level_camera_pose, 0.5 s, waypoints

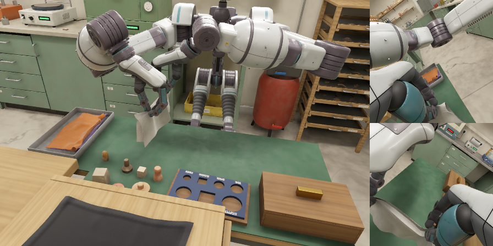R -98 393 714, -7 100 2, 97 7 -23, 0, tips 23 51 151, 31 71 154, 6 69 153. L -62 395 867, -10 99 1, 97 10 -21, 0, tips 21 -51 151, 30 -69 154, 6 -68 153. Camera 576, 1 53 85, 100 -3 0
R476598428493600502597507477000t500500500i500500500m500500500 L484599467490599501597510479000t500500500i500500500m500500500

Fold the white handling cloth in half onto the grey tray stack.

R458598431489599503597511478000t501511496i499491497m500497499 L467599470484599502597516480000t502489496i499509497m500502499
